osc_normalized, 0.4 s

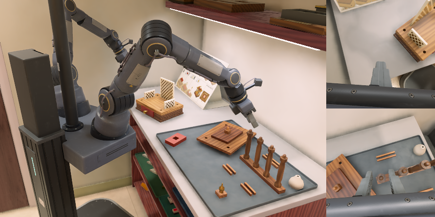R 401 -609 189, 43 -34 -84, -62 -79 0, 34. L 528 245 187, 36 -36 -86, -76 -65 -4, 0. Base. Camera -566 -1025 707, 67 61 -42, 68 -73 1

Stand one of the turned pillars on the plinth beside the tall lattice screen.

[-0.006, -0.003, -0.158, 0.000, 0.000, 0.000, 0.39, 0.000, 0.000, 0.000, 0.000, 0.000, 0.000, 1.00, 0.000, 0.000, 0.000]
